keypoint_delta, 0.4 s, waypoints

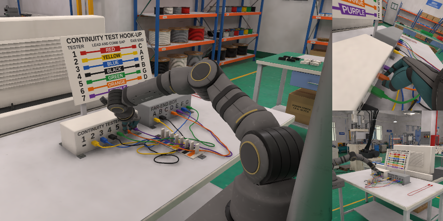R -132 486 1005, -30 91 28, 71 2 70, 1, tips 8 31 103, 13 53 106, 5 37 53. Base. Camera 525, 1 37 93, 100 -3 0

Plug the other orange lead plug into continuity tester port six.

R511485494496499495502499502t500497499i500501499m500500500
